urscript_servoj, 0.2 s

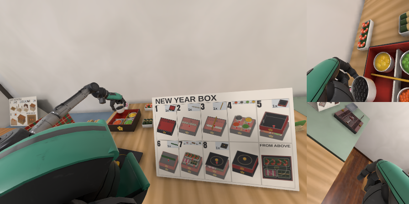R joints 154 28 -106 106 102 -105 110, 450 -96 315, -1 -2 -100, 72 -70 1, 41, tips 15 8 124, 15 85 126, 6 44 74, -10 40 66, -21 39 60. L joints 112 131 -89 92 97 -61 -46, 235 733 104, 0 28 -96, -100 -2 0, 34, tips 15 -14 125, 15 -80 125, 6 -45 63, -10 -42 56, -22 -42 51. Torso joints 187. Base. Head 56 23. Camera 140 77 438, 42 77 -48, 82 -55 -16
servoj([2.6933, 0.4891, -1.8576, 1.8428, 1.7867, -1.8322, 1.9169]) # right
rq_move(146) # right
set_thumb([0.015, 0.008, 0.124]) # right
set_index([0.015, 0.085, 0.126]) # right
set_middle([0.006, 0.044, 0.074]) # right
set_ring([-0.010, 0.040, 0.066]) # right
set_little([-0.021, 0.039, 0.060]) # right
servoj([1.9497, 2.2861, -1.5589, 1.6021, 1.6881, -1.0604, -0.8074]) # left
rq_move(165) # left
set_thumb([0.015, -0.014, 0.125]) # left
set_index([0.015, -0.080, 0.125]) # left
set_middle([0.006, -0.045, 0.063]) # left
set_ring([-0.010, -0.042, 0.056]) # left
set_little([-0.022, -0.042, 0.051]) # left
set_torso([0.187])
set_base([0.000, 0.000, 0.0000])
set_head([0.9834, 0.3984])

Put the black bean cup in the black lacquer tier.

rq_move(148) # right
set_thumb([0.015, 0.009, 0.124]) # right
set_little([-0.021, 0.039, 0.059]) # right
servoj([1.9628, 2.2942, -1.5924, 1.6008, 1.6988, -1.0404, -0.8355]) # left
rq_move(206) # left
set_thumb([0.015, -0.026, 0.123]) # left
set_index([0.016, -0.069, 0.124]) # left
set_middle([0.006, -0.045, 0.062]) # left
set_ring([-0.011, -0.042, 0.057]) # left
set_little([-0.021, -0.041, 0.052]) # left
